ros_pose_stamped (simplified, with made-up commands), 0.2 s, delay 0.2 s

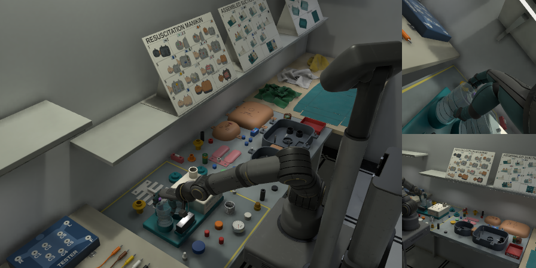R 471 234 116, 26 2 -96, 96 8 27, 49, tips 12 6 104, 20 68 105, 5 68 106. Base. Camera -160 892 1018, 48 -68 -55, -82 -58 0
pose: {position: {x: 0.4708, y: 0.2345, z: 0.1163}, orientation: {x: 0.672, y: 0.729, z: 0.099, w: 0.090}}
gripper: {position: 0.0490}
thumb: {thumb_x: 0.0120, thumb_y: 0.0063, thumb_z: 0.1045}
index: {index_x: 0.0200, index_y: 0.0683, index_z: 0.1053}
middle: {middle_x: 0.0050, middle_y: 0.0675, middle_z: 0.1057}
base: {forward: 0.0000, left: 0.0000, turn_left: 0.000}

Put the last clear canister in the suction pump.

pose: {position: {x: 0.4702, y: 0.2339, z: 0.1123}, orientation: {x: 0.672, y: 0.729, z: 0.100, w: 0.090}}
gripper: {position: 0.0572}
thumb: {thumb_x: 0.0119, thumb_y: 0.0015, thumb_z: 0.1044}
index: {index_x: 0.0200, index_y: 0.0737, index_z: 0.1053}
middle: {middle_x: 0.0050, middle_y: 0.0736, middle_z: 0.1057}
